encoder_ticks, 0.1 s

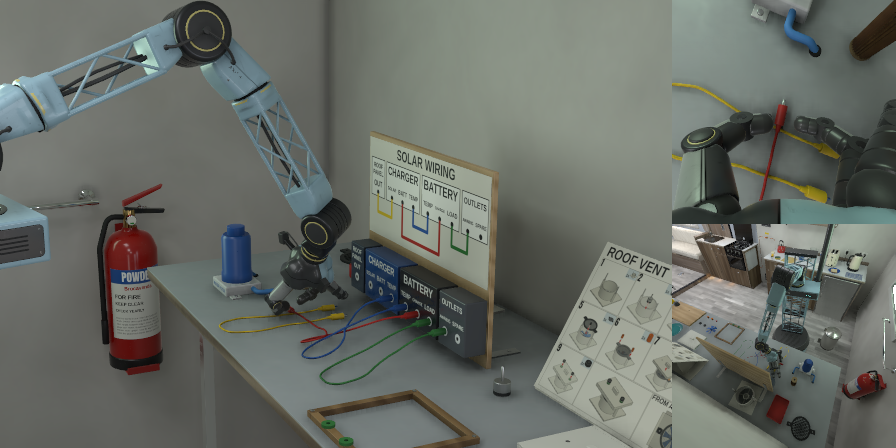R joints 2 64 -13 90 -112 -52 112, 780 20 19, 8 57 -82, 99 3 12, 25, tips 0 -25 158, 30 125 156, 0 23 160, -30 123 159. Torso joints 659. Camera -490 -1793 780, 59 77 -25, 79 -61 0
2069,2776,1898,3075,775,1454,3324,25,0,-25,158,30,125,156,0,23,160,-30,123,159,659

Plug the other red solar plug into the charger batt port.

2074,2782,1910,3073,774,1467,3323,25,0,-25,158,30,125,157,0,23,160,-30,125,156,660
